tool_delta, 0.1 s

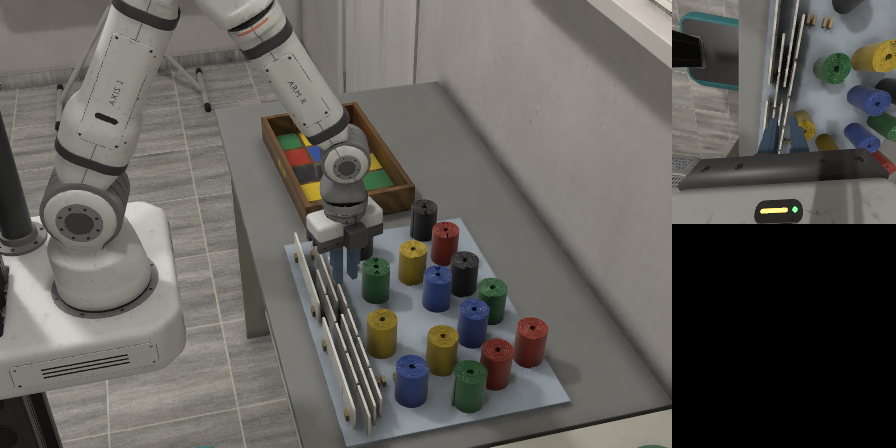R 5 877 1034, 0 100 -1, 89 0 46, 15. Base. Camera 1804, -1 60 80, 100 1 0

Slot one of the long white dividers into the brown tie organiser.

R511509525499500517500
